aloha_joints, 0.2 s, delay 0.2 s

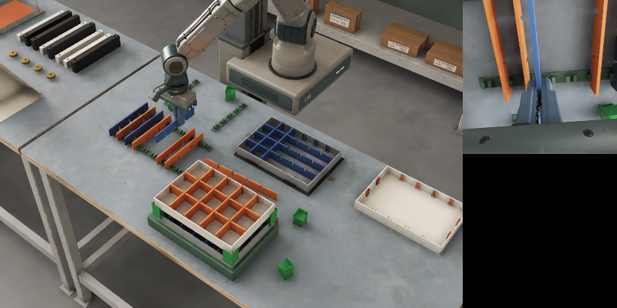R joints 70 35 -42 110 33 47 -40, -33 -464 81, 1 0 -100, -100 -1 -1, 3. Torso joints 529. Base. Camera 1010 -1482 1345, -46 55 -70, 77 63 0
[1.216, 0.616, -0.726, 1.928, 0.577, 0.815, -0.706, 0.03, 0.529, 0.000, 0.000, 0.000]

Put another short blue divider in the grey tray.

[0.959, 0.497, -0.763, 2.118, 0.543, 0.726, -0.526, 0.00, 0.529, 0.000, 0.000, 0.000]
